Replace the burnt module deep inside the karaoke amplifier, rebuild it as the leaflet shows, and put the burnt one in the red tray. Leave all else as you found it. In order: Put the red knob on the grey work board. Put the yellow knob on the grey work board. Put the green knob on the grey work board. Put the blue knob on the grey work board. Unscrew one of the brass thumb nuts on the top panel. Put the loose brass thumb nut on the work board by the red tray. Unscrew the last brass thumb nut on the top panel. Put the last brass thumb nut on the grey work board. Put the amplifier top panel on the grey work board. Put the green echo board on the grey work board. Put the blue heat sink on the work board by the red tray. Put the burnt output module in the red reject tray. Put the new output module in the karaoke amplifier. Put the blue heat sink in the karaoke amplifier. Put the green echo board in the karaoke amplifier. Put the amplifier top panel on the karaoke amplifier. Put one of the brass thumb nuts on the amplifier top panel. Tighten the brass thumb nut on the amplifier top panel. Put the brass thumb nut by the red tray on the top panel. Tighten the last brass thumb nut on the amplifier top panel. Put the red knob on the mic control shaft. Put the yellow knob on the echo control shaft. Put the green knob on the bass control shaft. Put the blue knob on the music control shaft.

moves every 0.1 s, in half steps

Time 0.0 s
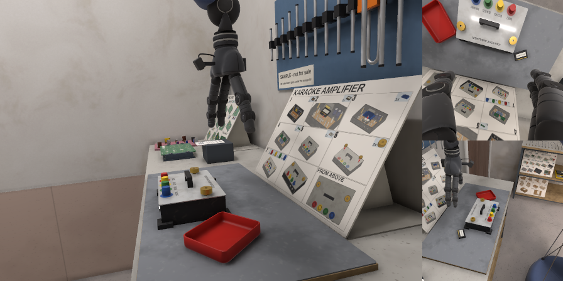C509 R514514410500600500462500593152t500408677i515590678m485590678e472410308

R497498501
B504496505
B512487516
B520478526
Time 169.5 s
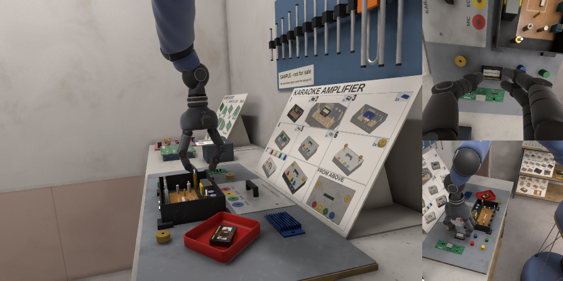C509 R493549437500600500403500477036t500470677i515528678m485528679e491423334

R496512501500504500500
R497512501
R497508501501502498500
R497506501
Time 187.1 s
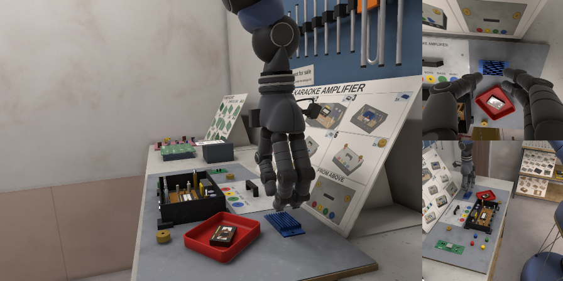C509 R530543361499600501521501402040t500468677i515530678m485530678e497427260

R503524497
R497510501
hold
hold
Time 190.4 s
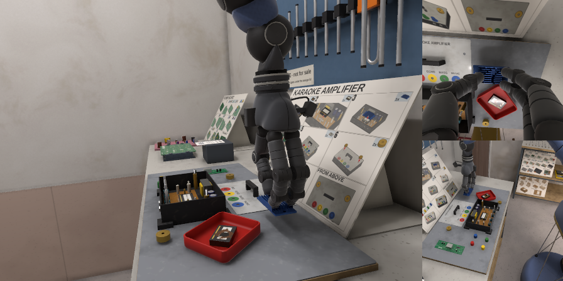C509 R528543362500600501521501402034t500470676i515527678m485527678e496426261

R429456551
R419470556
R417480558e496482545
R414486559e497482549
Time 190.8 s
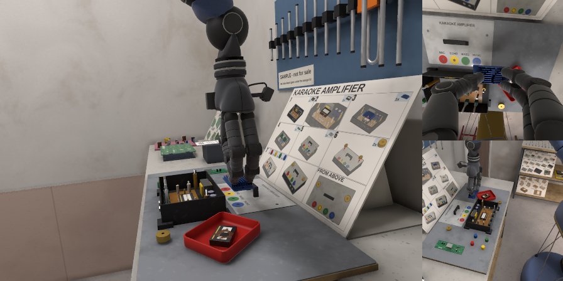C509 R510534374501600500521500402034t500470676i515527678m485527678e494420269

R414492559e501488551
R414496559e504492554
R417500558e503496556
R425506552e505500552
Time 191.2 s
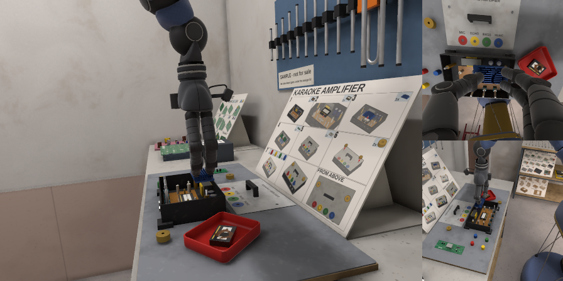C509 R494533386501600500521500402034t500470676i515527678m485527678e494416282

R444522537
R468534521
R487536508
R495526503
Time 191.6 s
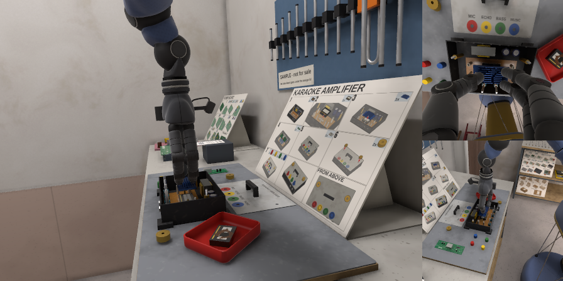C509 R484540393500600500521500402034t500470676i515527678m485527678e496419290

R496516499
R498508499
R497502501
R497500501
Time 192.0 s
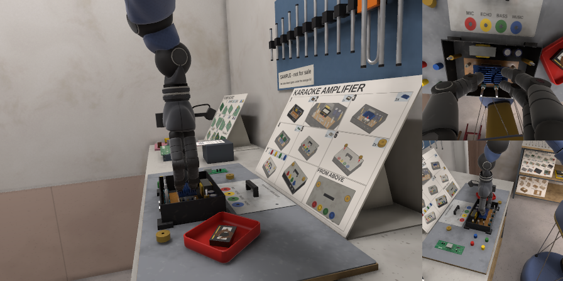C509 R484543393500600500521500402034t500470676i515527678m485527678e497420290

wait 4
R497498501
hold
hold
hold
R497498501500502500500
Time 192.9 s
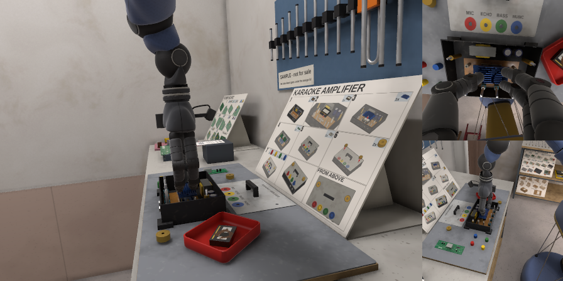C509 R484543393500600501521501402034t500470676i515527678m485527678e498421290

R499500502
R499504502
R497506501
R497508501
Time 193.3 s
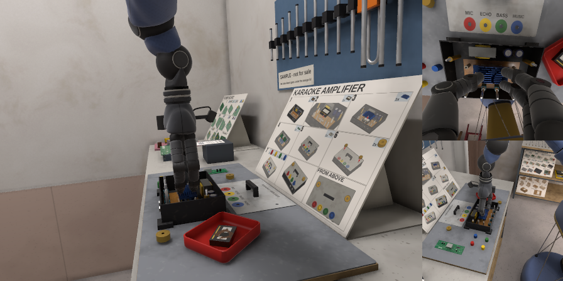C509 R484545393500600501520501402034t500470676i515527678m485527678e498421291

R497510501
R497510501
R497508501
R497506501
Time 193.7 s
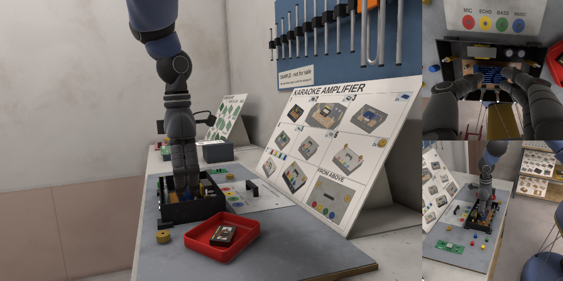C509 R484547393500600501520501402034t500471676i515527678m485527678e499423291

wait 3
R498500499
hold
hold
R499498502m500485495
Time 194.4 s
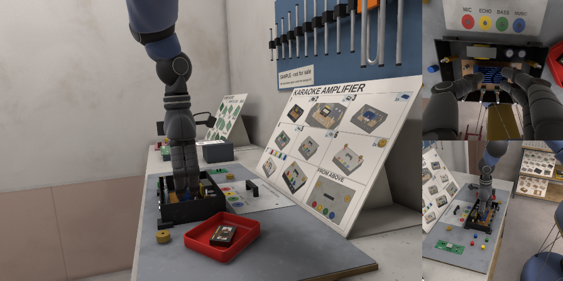C509 R484548393500600501520500402034t500470676i515527678m485527678e499423291

Rt500515495i500490497m500490497e497498501
Rt500505499i500498499m500498499
Rt500498500i500503500m500503500
Rt500497500i500504500m500504500
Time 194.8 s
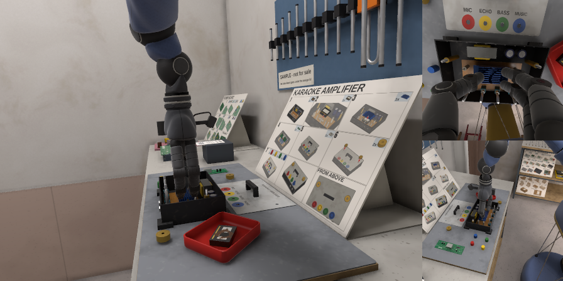C509 R484548393500600500520500402034t500471676i515527678m485527678e499422292

R498496499i500504500
R496486501i500502500
R497472503t500504500i500496500m500496500
R499456508
